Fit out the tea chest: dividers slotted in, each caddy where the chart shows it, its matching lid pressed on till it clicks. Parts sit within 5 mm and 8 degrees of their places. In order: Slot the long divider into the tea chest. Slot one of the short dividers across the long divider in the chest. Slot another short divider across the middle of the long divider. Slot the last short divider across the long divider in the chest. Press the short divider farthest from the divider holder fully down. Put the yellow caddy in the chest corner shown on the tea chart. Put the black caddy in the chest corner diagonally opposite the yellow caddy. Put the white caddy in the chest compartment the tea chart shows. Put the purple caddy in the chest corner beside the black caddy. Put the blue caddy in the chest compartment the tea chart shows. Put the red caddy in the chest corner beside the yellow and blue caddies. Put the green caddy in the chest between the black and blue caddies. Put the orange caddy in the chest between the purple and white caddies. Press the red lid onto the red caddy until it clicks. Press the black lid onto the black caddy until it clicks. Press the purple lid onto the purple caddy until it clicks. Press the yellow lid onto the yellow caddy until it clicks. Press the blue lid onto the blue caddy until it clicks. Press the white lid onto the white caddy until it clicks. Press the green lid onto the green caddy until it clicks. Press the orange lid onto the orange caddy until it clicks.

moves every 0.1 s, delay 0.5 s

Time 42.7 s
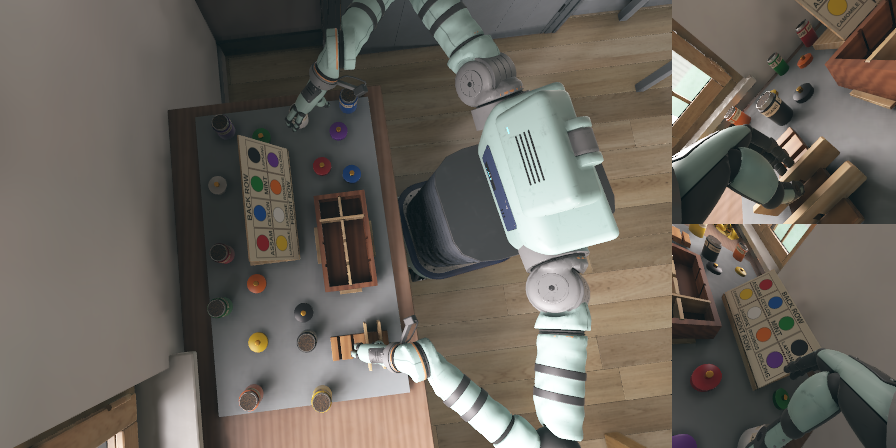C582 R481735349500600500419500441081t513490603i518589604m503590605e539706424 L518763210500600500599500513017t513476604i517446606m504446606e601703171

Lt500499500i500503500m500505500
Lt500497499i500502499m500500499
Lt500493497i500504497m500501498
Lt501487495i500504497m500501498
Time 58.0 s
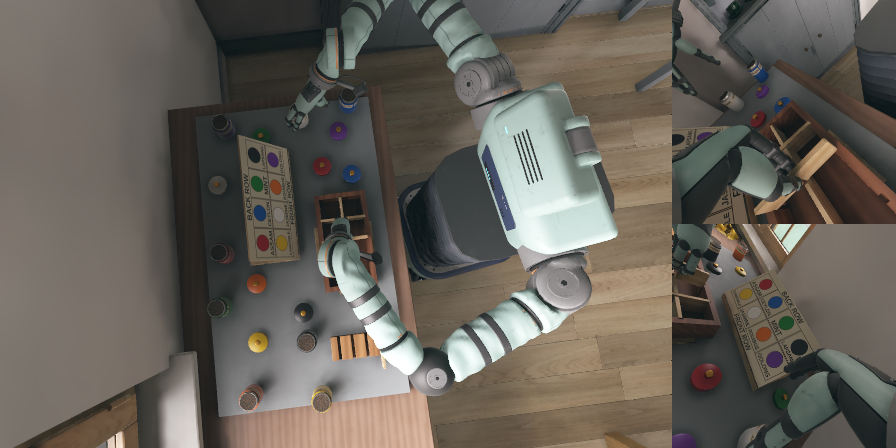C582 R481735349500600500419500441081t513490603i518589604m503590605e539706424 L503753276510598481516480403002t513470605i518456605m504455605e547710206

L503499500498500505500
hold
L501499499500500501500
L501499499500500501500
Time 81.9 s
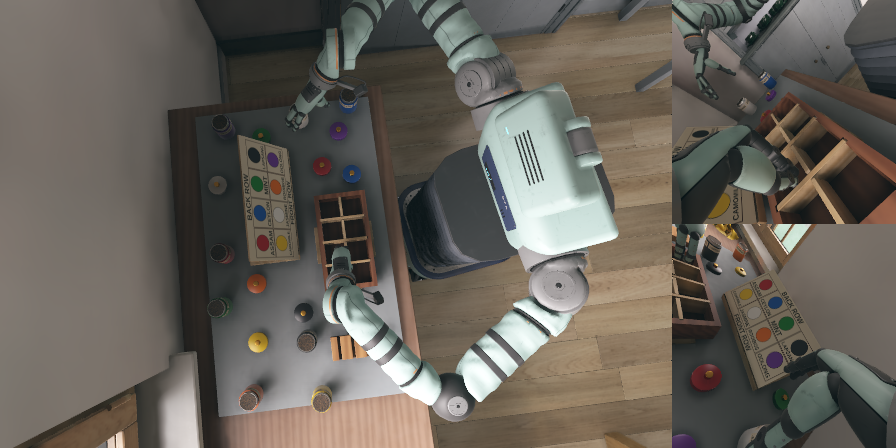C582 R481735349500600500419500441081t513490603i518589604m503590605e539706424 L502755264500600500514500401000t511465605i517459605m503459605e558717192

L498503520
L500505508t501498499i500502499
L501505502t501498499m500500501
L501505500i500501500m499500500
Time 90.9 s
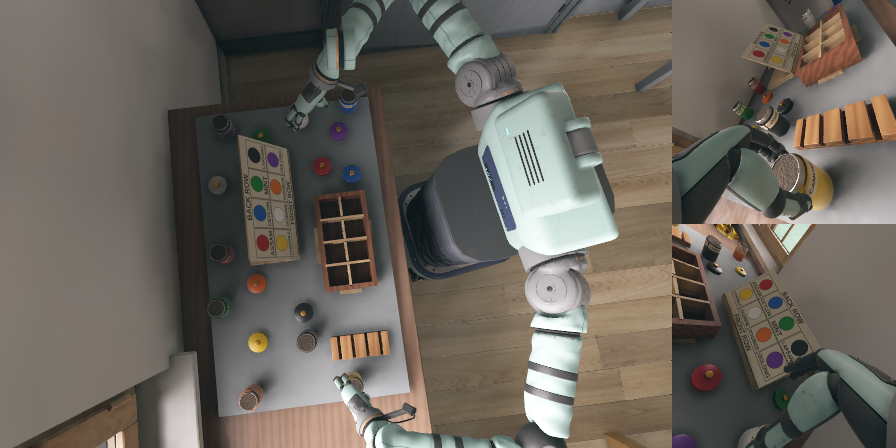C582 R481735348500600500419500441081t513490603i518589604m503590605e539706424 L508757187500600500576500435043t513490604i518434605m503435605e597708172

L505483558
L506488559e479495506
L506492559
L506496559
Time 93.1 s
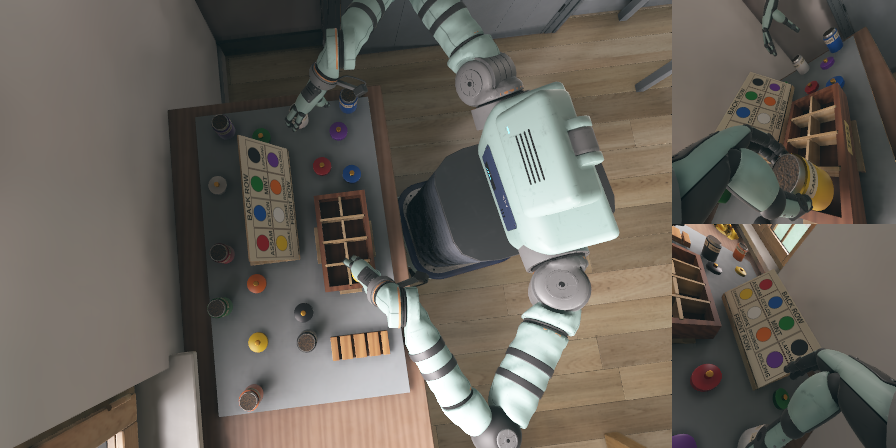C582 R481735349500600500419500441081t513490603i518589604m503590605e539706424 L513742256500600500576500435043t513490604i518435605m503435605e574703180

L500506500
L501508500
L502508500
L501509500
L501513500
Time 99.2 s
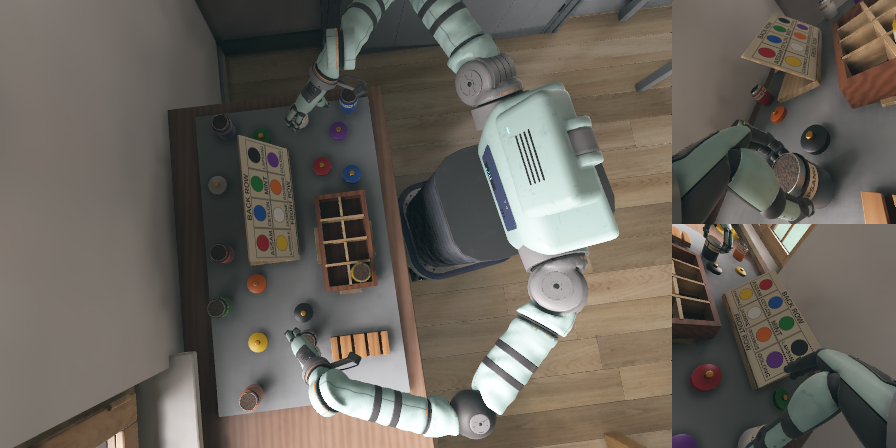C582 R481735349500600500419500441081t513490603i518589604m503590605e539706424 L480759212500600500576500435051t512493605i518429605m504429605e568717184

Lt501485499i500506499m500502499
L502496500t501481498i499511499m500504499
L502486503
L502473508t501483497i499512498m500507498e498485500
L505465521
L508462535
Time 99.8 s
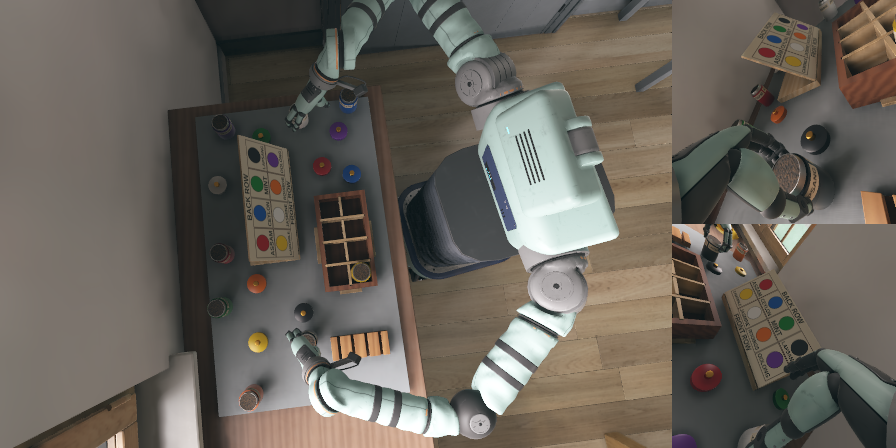C582 R481735349500600500419500441081t513490603i518589604m503590605e539706424 L480759212500600500576500435045t513491605i518433605m504434606e568717184

L509466546m500506499
L510474553
L511480556
L511484557
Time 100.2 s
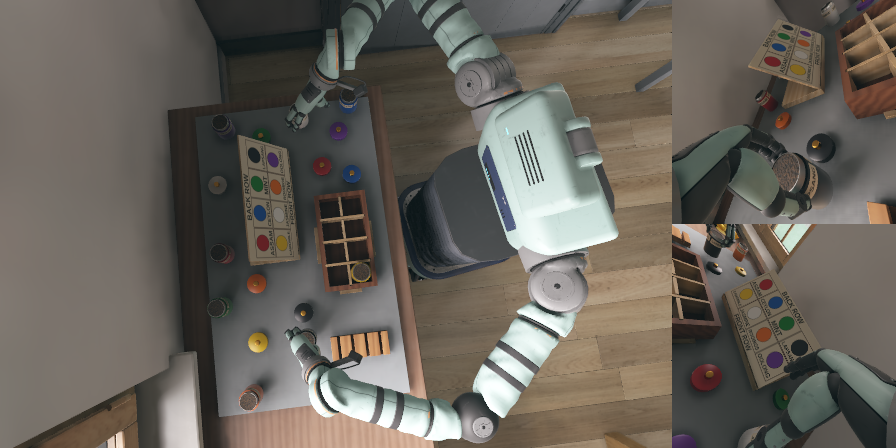C582 R481735348500600500419500441081t513490603i518589604m503590605e539706424 L480752215500600500576500435043t512489605i518433605m504434605e568713184

L511487558
L511490558
L511493558
L512496559
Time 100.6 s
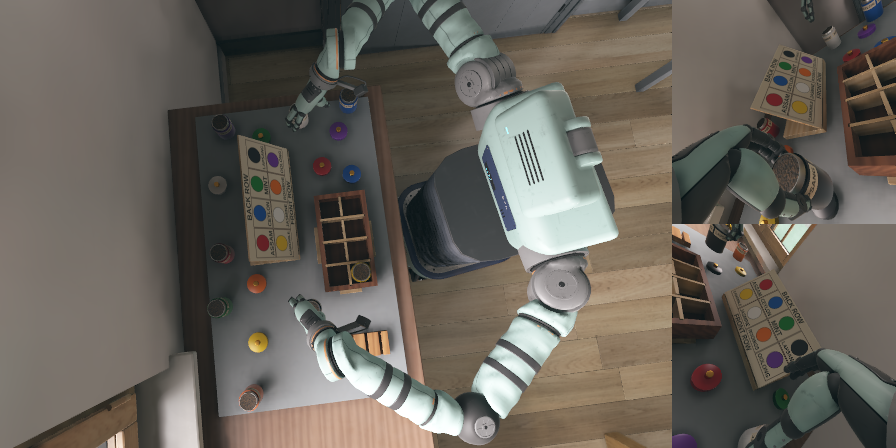C582 R481735349500600500419500441081t513490603i518589604m503590605e539706424 L484739236500600500576500435043t512490604i518434605m503434605e565706186

L512499558
L511502556
L510506548
L508511538
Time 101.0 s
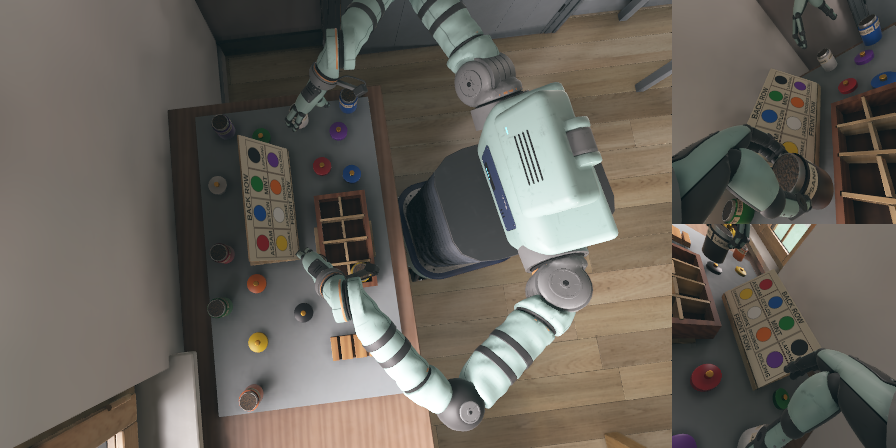C582 R481735349500600500419500441081t513490603i518589604m503590605e539706424 L488734262500600500576500435043t512490604i518434605m503434605e557701193

L505515522
L503515508
L502509501
L502502500
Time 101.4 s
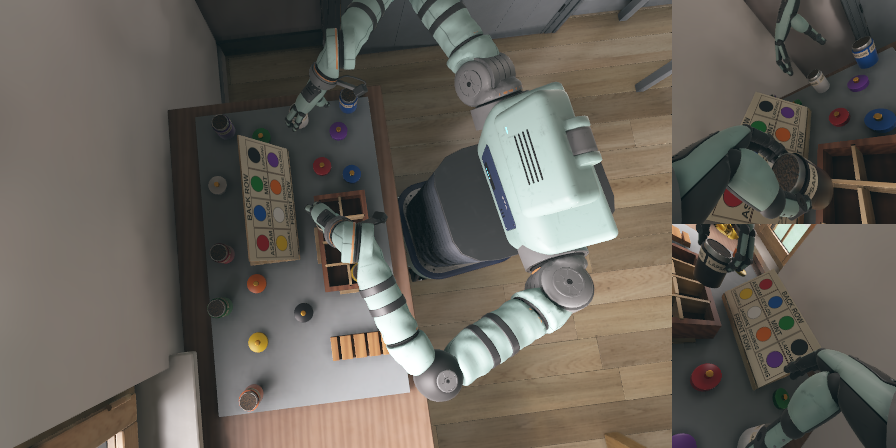C582 R481735349500600500419500441081t513490603i518589604m503590605e539706424 L492735288500600499576499435043t512490604i518434605m503434605e547698207

hold
hold
L500500499
L500503498
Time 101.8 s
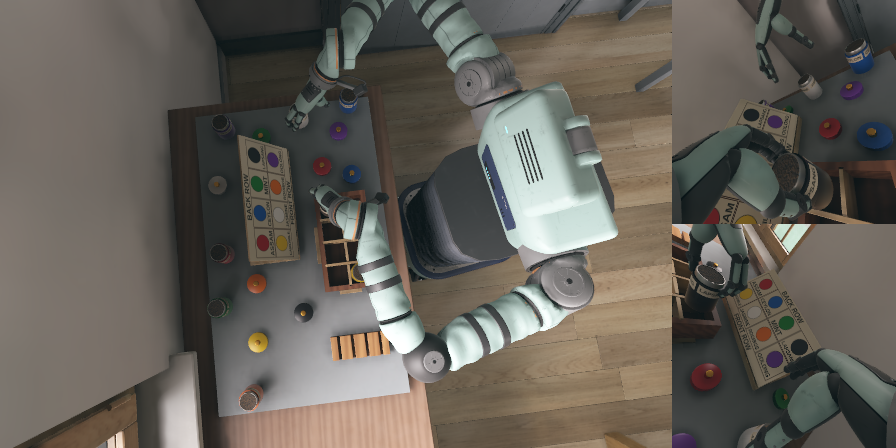C582 R481735349500600500419500441081t513490603i518589604m503590605e539706424 L493742297500600500576500435043t512490604i518434605m503434605e542700214

L501506498501500500500
L501507499
L501507500
L501508500
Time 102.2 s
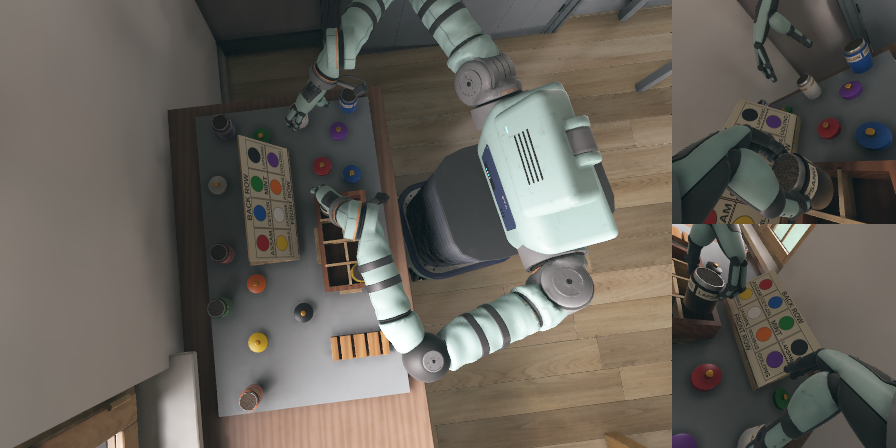C582 R481735349500600500419500441081t513490603i518589604m503590605e539706424 L494743297500600500576500435043t512490604i518434605m503434605e542701214

L502513499t500483497
L502517499
L501515500
L501511500
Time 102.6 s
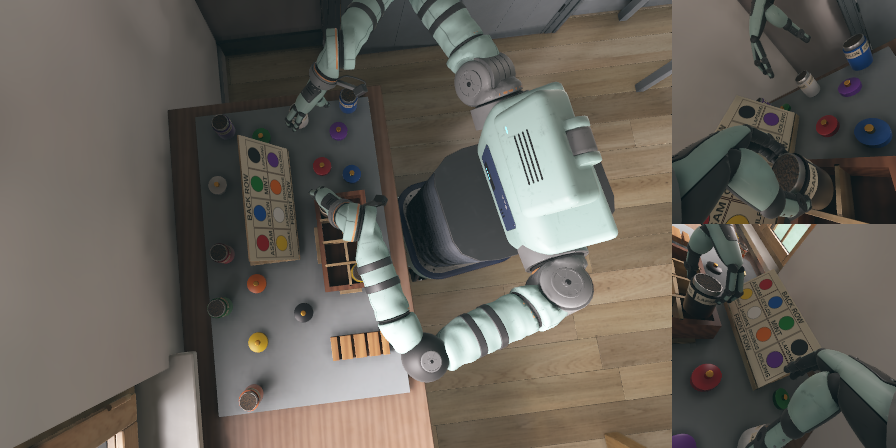C582 R481735349500600500419500441081t513490603i518589604m503590605e539706424 L493746297500600501576500435043t512490604i518434605m503434605e542703214

L501506499
L502503499
hold
hold
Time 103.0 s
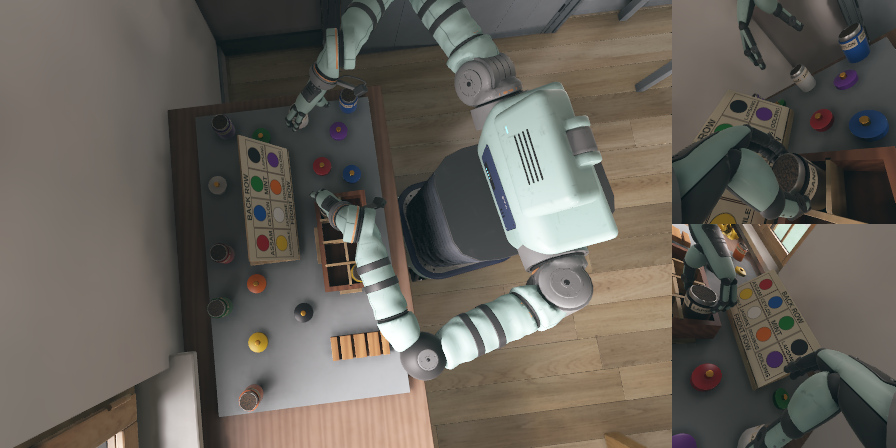C582 R481735349500600500419500441081t513490603i518589604m503590605e539706424 L493753297500600501576500435043t512490604i518434605m503434605e542708214

hold
R494499509500499500500t500505501i500495501m500494500 Lt501491499i500506499m500503499
R487500518500498500500t500511501i500489501m500489500 L501497499t500499500i500500501m500501500
R484507523500497500500i500488501m500488500 L501487500t500501500i500499500m500499500e499489502
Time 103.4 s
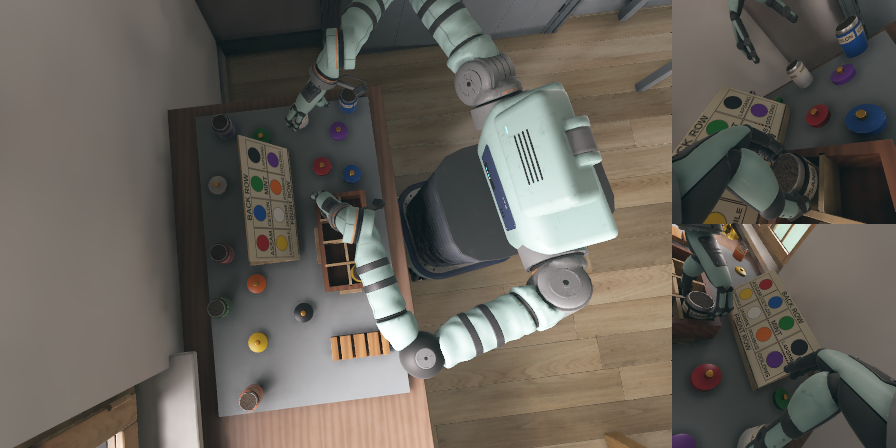C582 R481735349500600500419500441081t513490603i518589604m503590605e539706424 L493756297500600501576500435043t511490604i518434605m503434605e542710214

R483515525500496500500t500506500i500495500m500495500 L502475498499500501500t500501500i500498500m500498500e500481501
R487523519500496500500t500505500i500496500m500495500 L505467491t500502500i500498500m500497500
R493528512500496500500t500505500m500498500 L510464481t500502500i500497500m500497500
R498525505t500515500i500490500m500494500 L515468466500501500500t501507500i500493500m500493500
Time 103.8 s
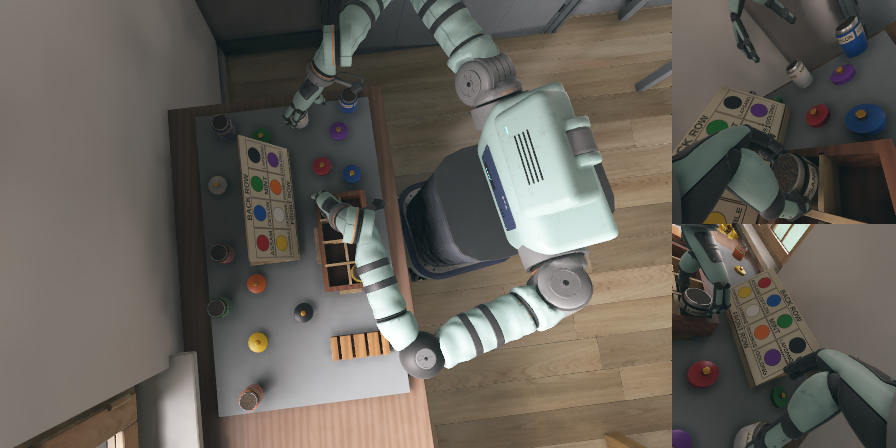C582 R479735351500600500420500440081t513492604i518586605m503587605e540706424 L493756297500600501576500435043t511490604i518434605m503434605e542710214

R501518501t500503500i500499500m500499500 L520475454t501505500
R501509499t500498500 L523482447500502499500t501503500m500495500
Rm500501500 L524488445500502499500
L524493445500502499500
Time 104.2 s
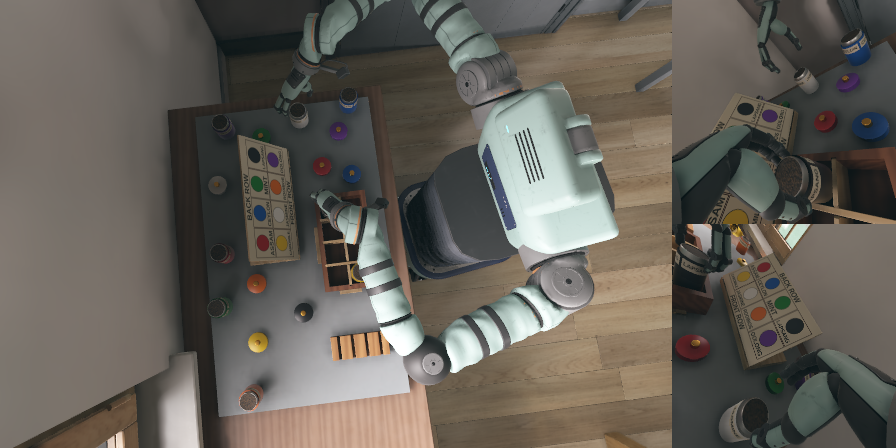C582 R472744361501600499423500436063t513501604i518577606m503578605e542711426 L494745294499600500576501435048t511492604i518431606m503432605e543703212

L524496445
L524498444499502499500
R502498500 L523500445
L522501448500501499500
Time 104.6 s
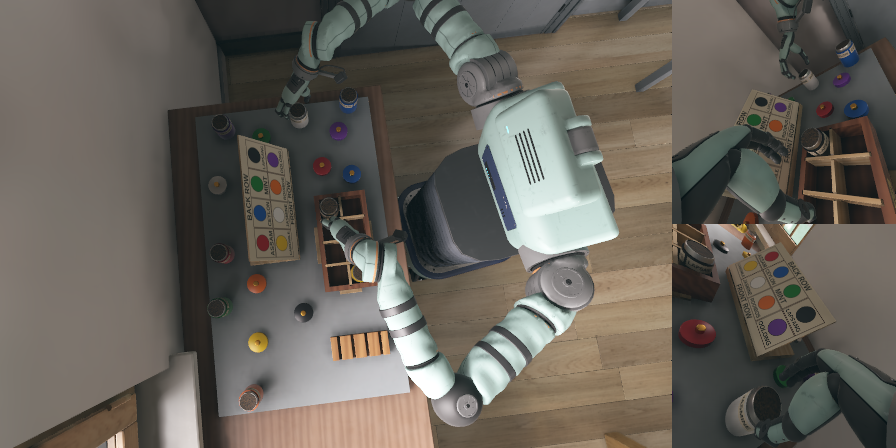C582 R471751361500600499424500435056t513506605i518574606m503575605e543717426 L503736274499600500575501434059t512497604i518425605m503425605e555697196

L520502454500501499500
L516502464
L511502474
L506501486
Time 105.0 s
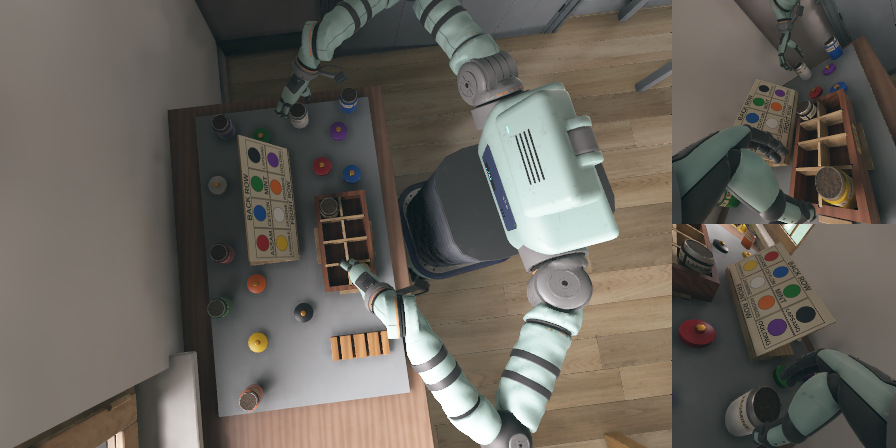C582 R471751361500600500424500435059t513504605i518575606m503575605e543717426 L513734250499600500573501432059t512497604i518425605m503425605e576697180

hold
hold
hold
R501504501
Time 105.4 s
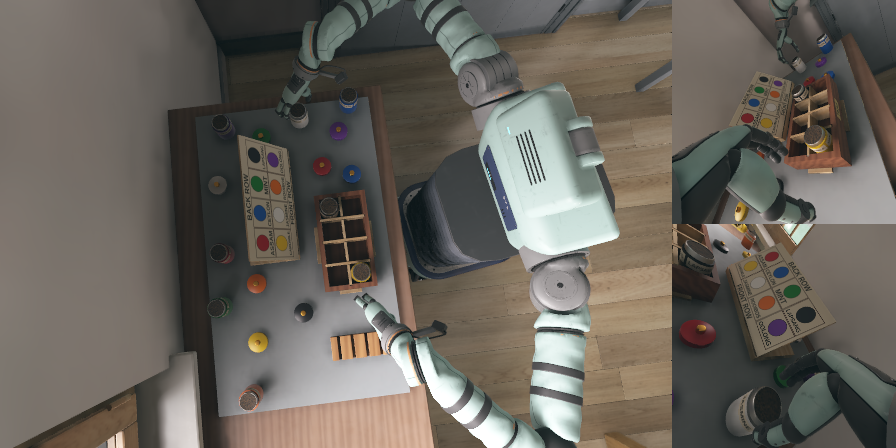C582 R472751361500600500424500435059t513504605i518575606m503575605e543717426 L521736232499600500572501431059t512497604i518425605m503425605e596695173

R501510501501500501500
R501513500e499514498
R501513500500500500500
R501510501
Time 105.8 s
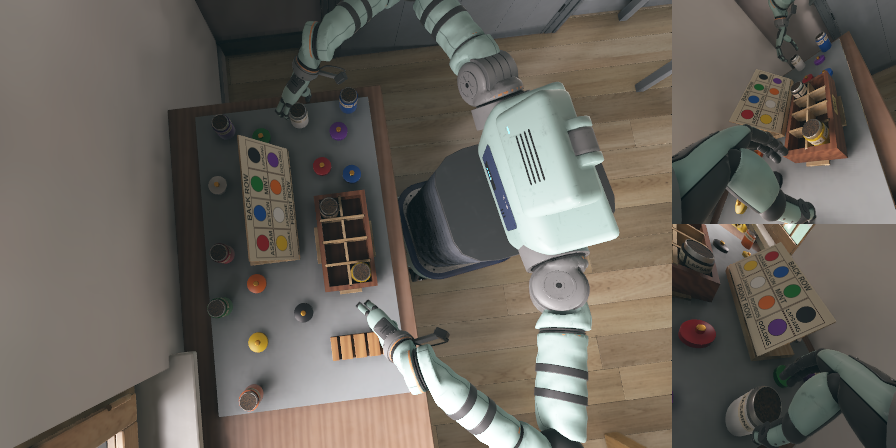C582 R471751361500600500424500435059t513504605i518575606m503575605e543717426 L521736230500600500572500431059t512497604i518425605m503425605e599695173

R502505500
R502501500
hold
R501499500
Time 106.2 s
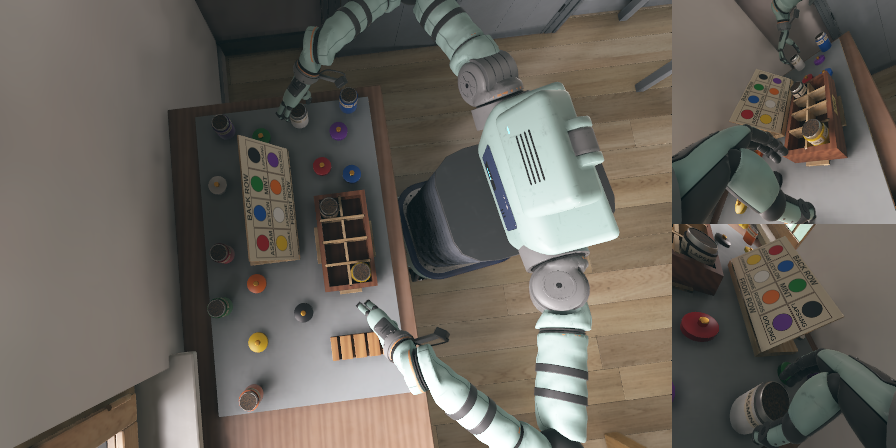C582 R471756361500600500424500435059t513504605i518575606m503575605e543720426 L522736230500600500572500431059t512497604i518425605m503425605e599695173

hold
Rt500503500i500498500m500497500
Rt500505500i500496500m500495500
Rm500495500
Rt500505500i500496500m500495500
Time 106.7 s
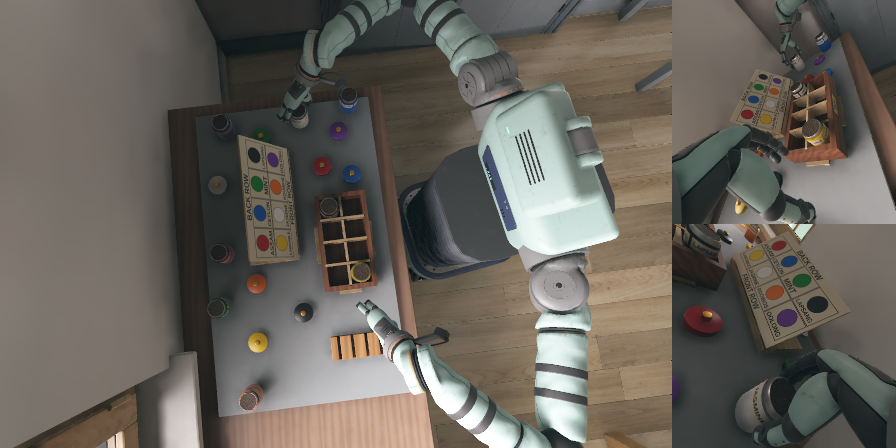C582 R472759362500600500424500435059t513504605i518575606m504575605e543722426 L522736230500600500572500431059t512497604i518425605m503425605e599695173

Rt500504500i500496500m500495500
Rt500504500i500496500m500495500
Rt500504500i500496500m500495500
Rt500500499i500499500m500499500
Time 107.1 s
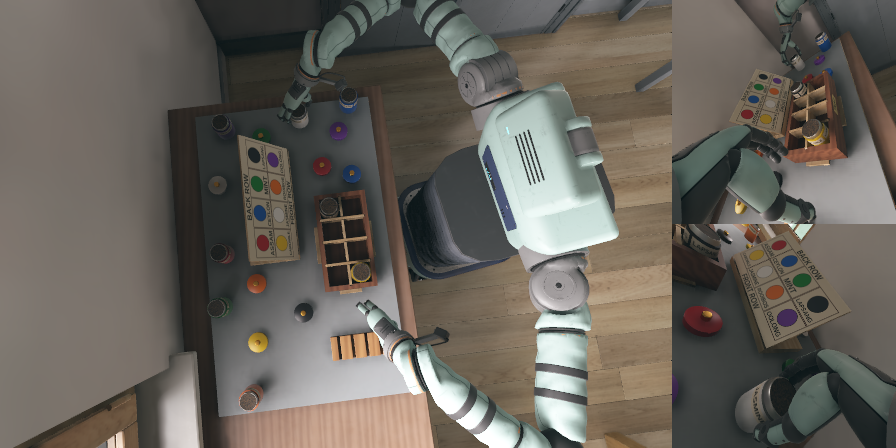C582 R471759362500600500424500435053t513507605i518572606m504572605e543722426 L521736230500600500572500431059t512497604i518425605m503425605e599695173

Rt500507499i500496499m500498499
Rt501514499i500493499m500497499
R501496500t501518498i500490499m500495499
R503486496
R506475490t501517498i499488499m500493499
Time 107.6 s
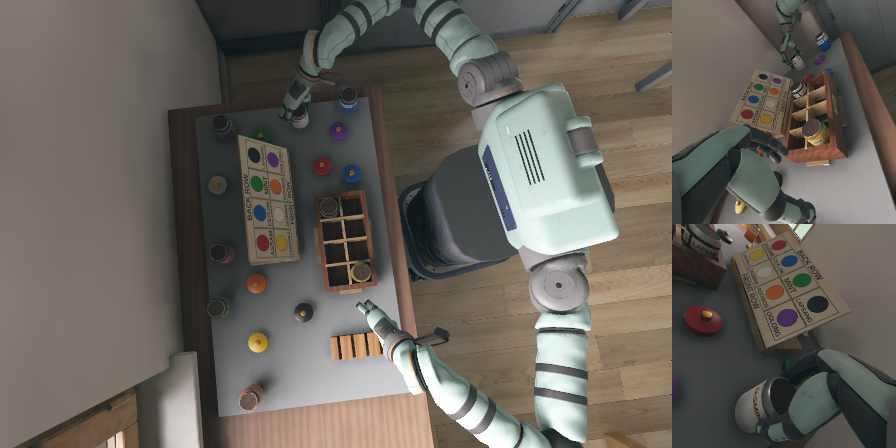C582 R471759362500600500424500435046t513510605i518568606m504567606e543722426 L521736230500600500572500431059t512497604i518425605m503425605e599695173

R511469476t501517497
R517468462
R521472454
R523476450e469501477
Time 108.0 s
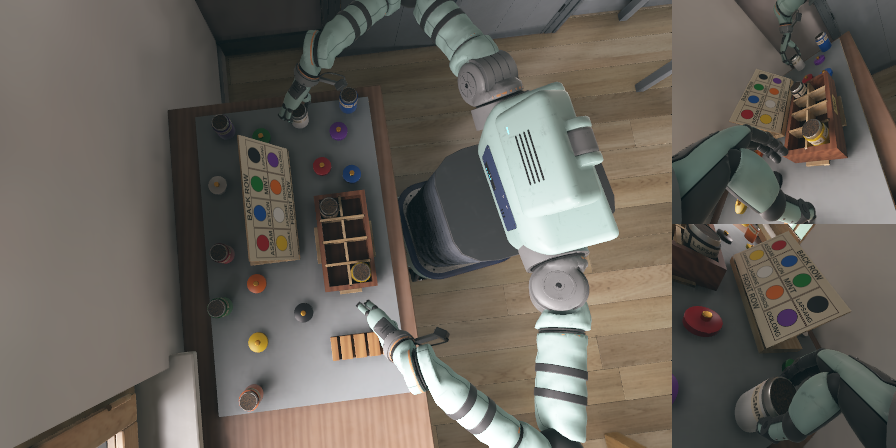C582 R471759362500600500424500435043t513511604i518568605m503567605e543722426 L521736230500600500572500431059t512497604i518425605m503425605e599695173

R523479448
R524481446
R524483446
R524484446
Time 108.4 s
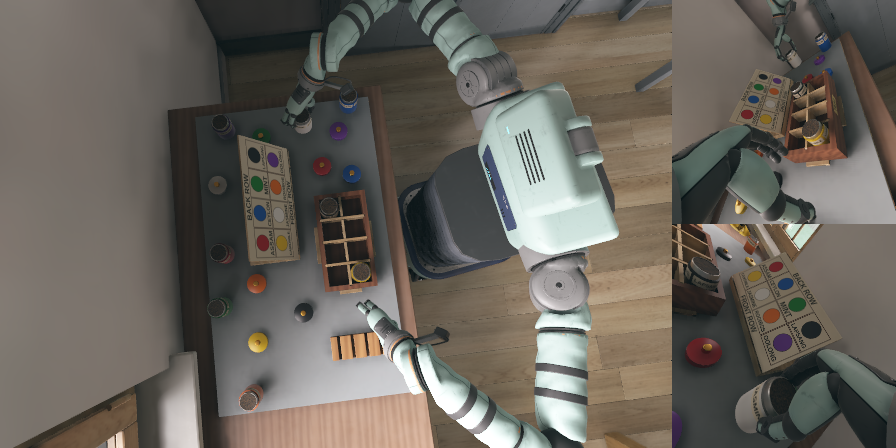C582 R476747351500600501424500435043t513511605i517567606m503567605e538715424 L522736230500600500572500431059t512497604i518425605m503425605e599695173

R525486445e466496450
R525487445e469494445
R524489445e474491443
R524492446e480490442
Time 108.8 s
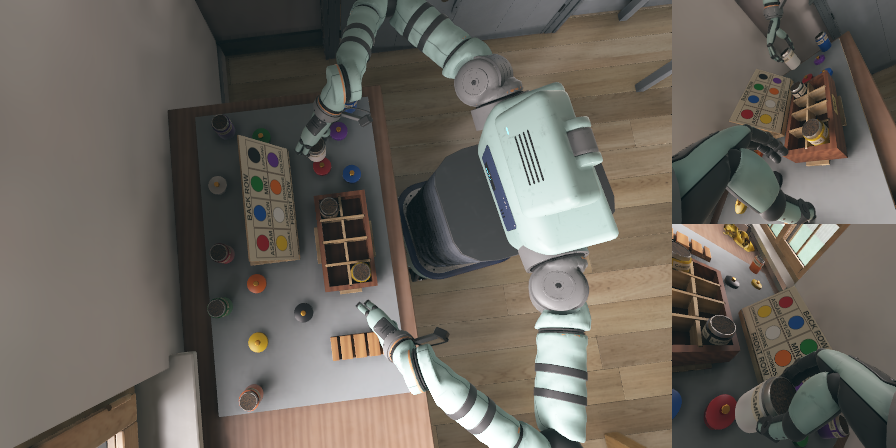C582 R486739328500600501424500435043t513511604i517567606m503567605e524715412 L521736230500600500572500431059t512497604i518425605m503425605e599695173

R525494447e486490442
R524496449e491492443
R520501456e496497451
R516506466t500517497e499503463 L501498501
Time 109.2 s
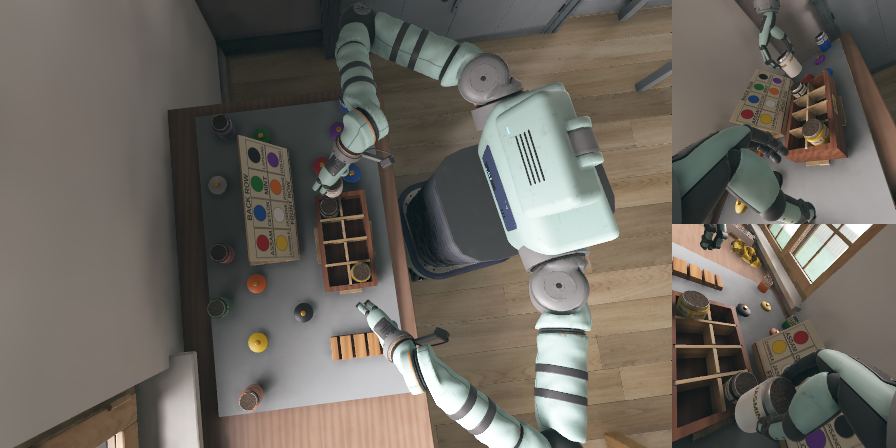C582 R497733304500600501424500435043t513511604i517567606m503567605e509711390 L521736230500600500572500431059t512497604i518425605m503425605e599695173

R510511481e501510479
R504514493e501515493
R501508499e500512499
R501502501
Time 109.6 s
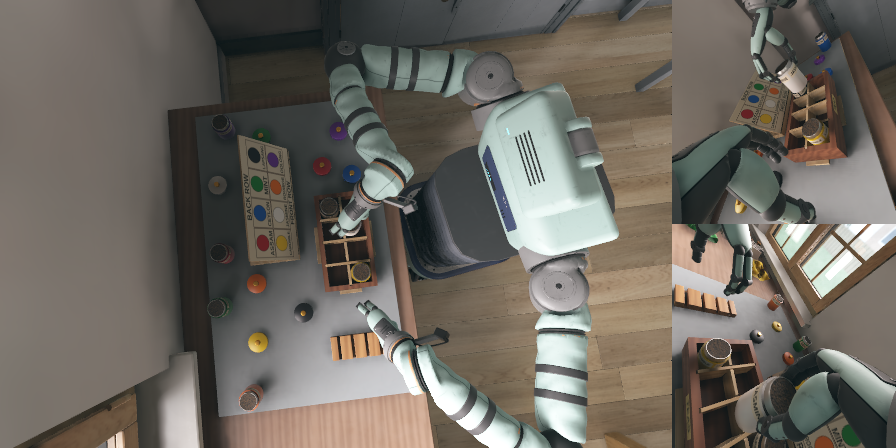C582 R507731280500600501424501435043t513511604i517567606m503567605e502706364 L522736229500600500572500431059t512497604i518425605m503425605e599695173

hold
hold
hold
hold
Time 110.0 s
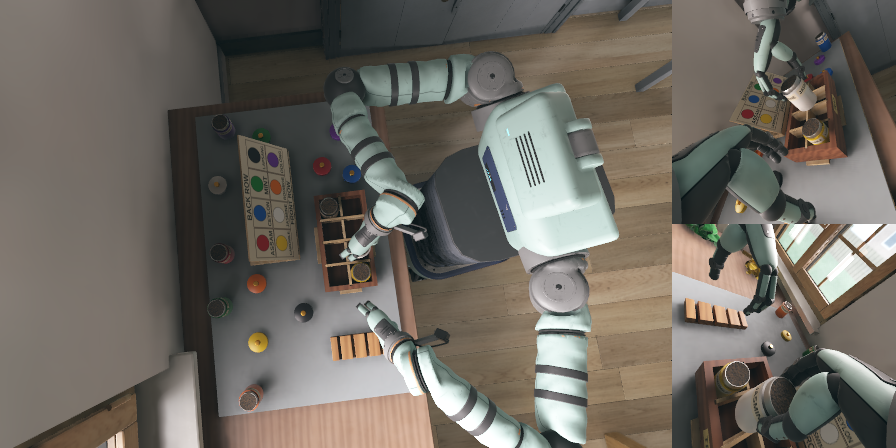C582 R512736269500600501424500435043t513511604i517567606m503567605e503708353 L522736229500600500572500431059t512497604i518425605m503425605e599695173

R500498503
R500498503
hold
hold
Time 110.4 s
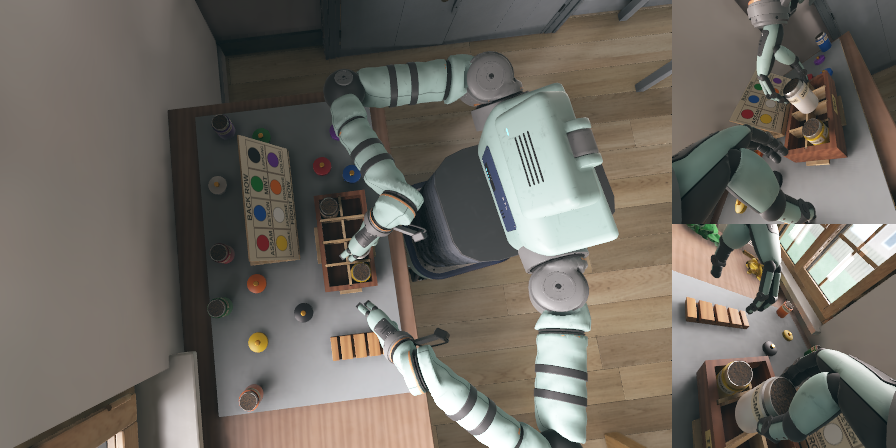C582 R512737269500600500424500435043t513511604i517567606m503567605e503709353 L522736229500600500572500431059t512497604i518425605m503425605e599695173

R501504501
R502510500
R502513501
R500513501
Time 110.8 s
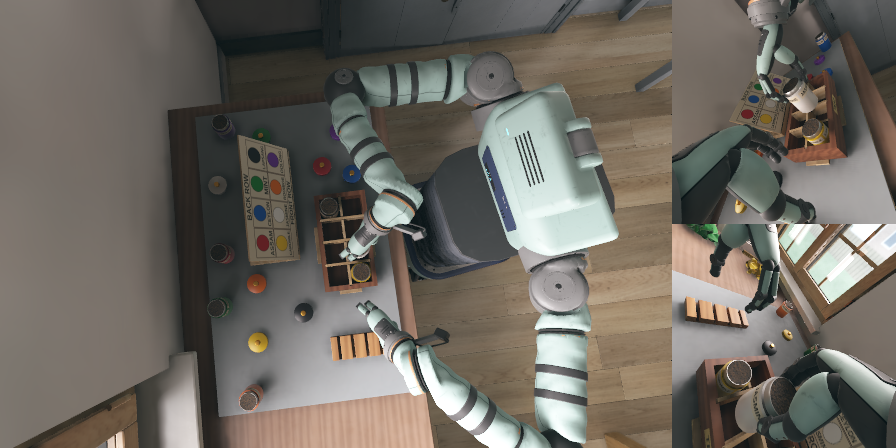C582 R511737270500600500424500435043t512511604i517567606m503567605e502709353 L522736229500600500572500431059t512497604i518425605m503425605e599695173

R500511501
R501508501
R501508501
R501509502
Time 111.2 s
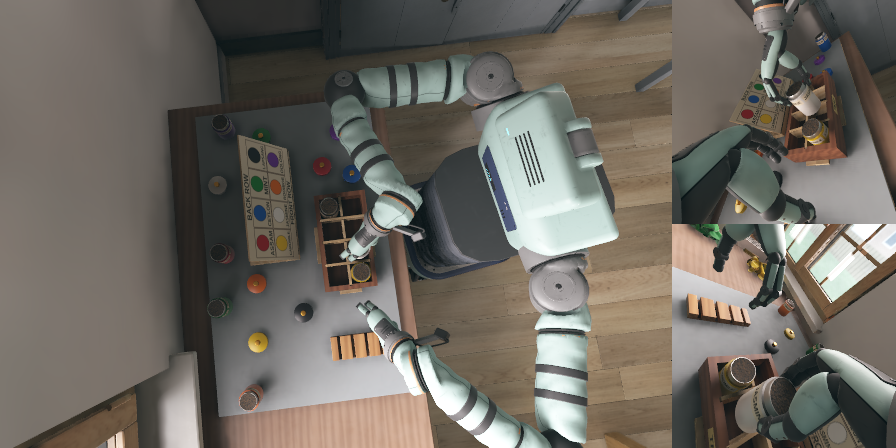C582 R512741269500600500424500435043t512511604i517567606m503567605e503711353 L522736229500600500572500431059t512497604i518425605m503425605e599695173

R501513502
R501517501
R501515501
R501511501
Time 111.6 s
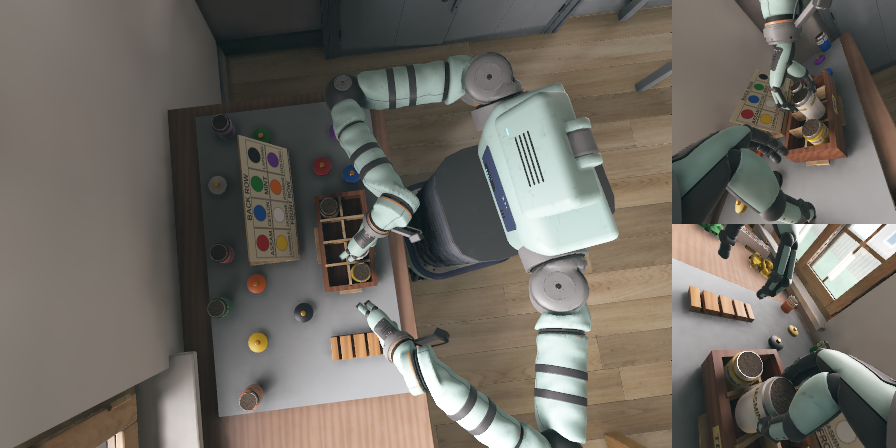C582 R512746269500600500424500435043t512511604i517567606m503567605e503715353 L522736229500600500572500431059t512497604i518425605m503425605e599695173

R501506501
R501503501
hold
hold
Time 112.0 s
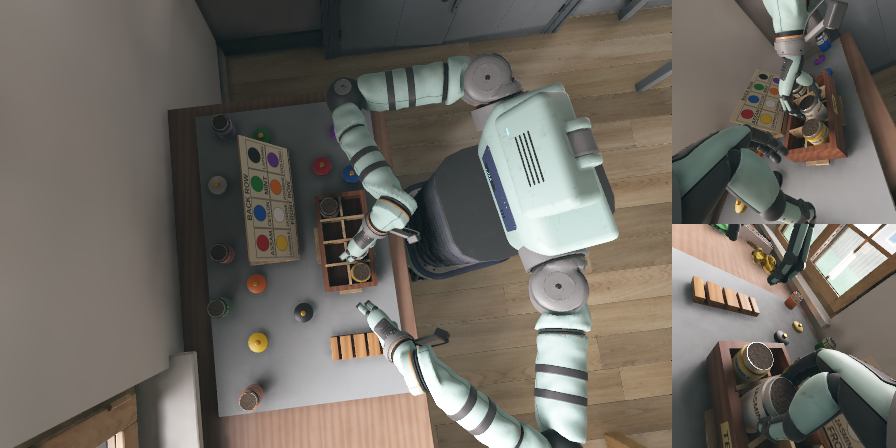C582 R512753270500600500424500435043t512511604i517567606m503567605e503720354 L522736229500600500572500431059t512497604i518425605m503425605e599695173

Rt500513498i500492499m500495499
Rt500504500i500497500m500498500
Rt500499500i500501500m500501500
Rt500499500i500502500m500502500
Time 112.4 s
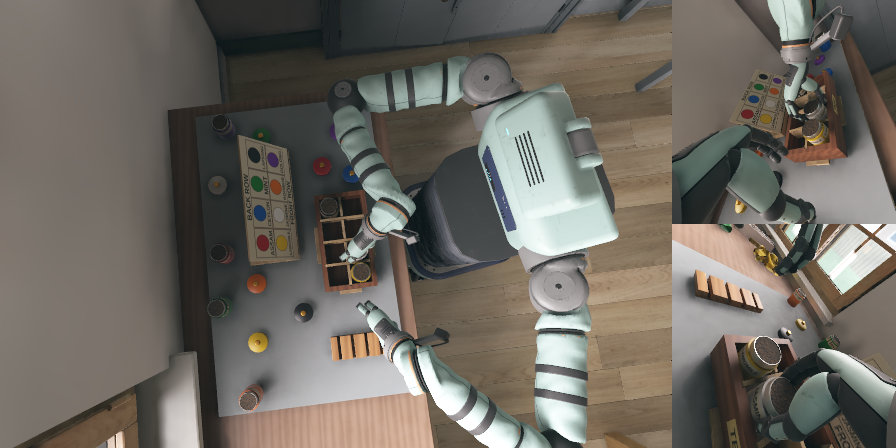C582 R512756269500600500424500435043t512511604i517567606m503567605e504723354 L522736229500600500572500431059t512497604i518425605m503425605e599695173

Rt500499500i500502500m500502500
Rt500498500i500503500m500503500
Rt500495500i500505500m500506500
Rt500494500i500506500m500507500
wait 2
R501496502
R500486502
R499473503e498486500
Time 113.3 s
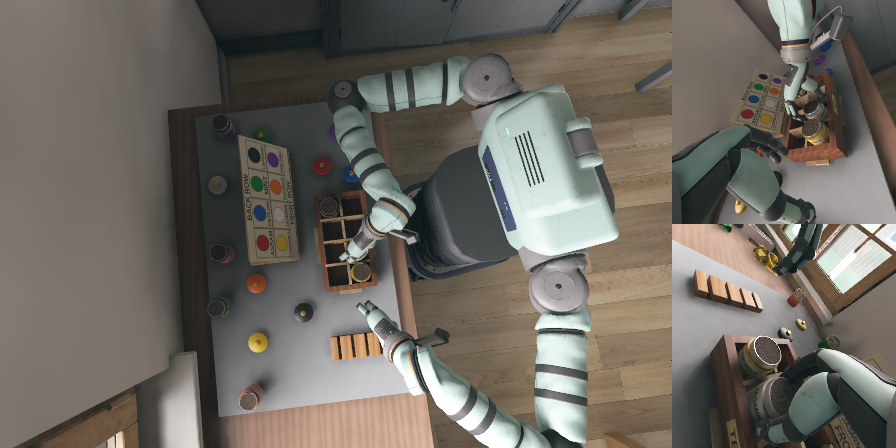C582 R512756269500600500424500435051t512508605i517571606m503571606e504723354 L522736229500600500572500431059t512497604i518425605m503425605e599695173

R491463510t501500500e497480509
R481458520e497477521
R470461530e499483532
R463467536e502490538
